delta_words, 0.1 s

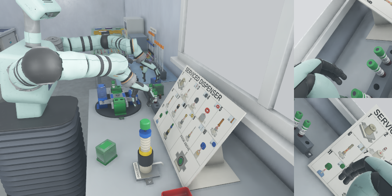R -23 410 756, 0 100 1, 97 0 23, 40, tips 13 13 104, 17 65 106, 4 66 105. L 17 418 1042, 0 100 0, -100 0 9, 50, tips 13 -8 105, 18 -71 106, 3 -71 106. Base. Camera 544, 0 45 89, 100 1 0

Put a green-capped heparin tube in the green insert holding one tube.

R right 0 close 1t500500500i500501500m500500500 L down 5 close 2t500498500i500502500m500503500 B500500500
